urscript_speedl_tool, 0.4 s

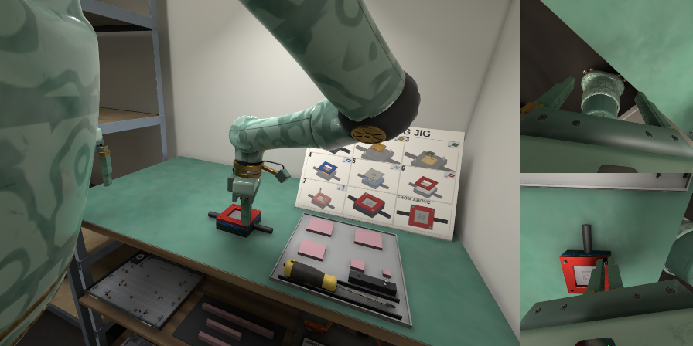R -18 323 542, -1 100 0, -15 0 -99, 8. L -408 238 542, 0 100 0, 99 0 11, 110. Base. Camera 1190, 2 35 94, 100 -5 0

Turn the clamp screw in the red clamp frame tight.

speedl(in_tool([0.000, 0.000, 0.000, -0.01, 0.00, -1.35]), a=5) # right
rq_move(202) # right
speedl(in_tool([0.000, 0.000, 0.000, 0.00, 0.00, 0.00]), a=5) # left
rq_move(0) # left
set_base([0.000, 0.000, 0.000])
